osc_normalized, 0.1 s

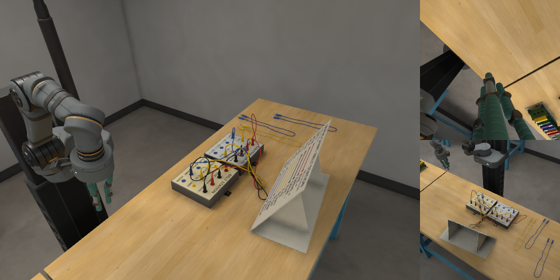R 495 -105 227, -21 -1 -98, 98 3 -21, 24. Base. Camera 1137 -373 832, -52 64 -56, 80 60 -5

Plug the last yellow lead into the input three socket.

[0.000, 0.000, 0.000, 0.000, 0.000, 0.000, 0.62, 0.000, 0.101, -0.001]
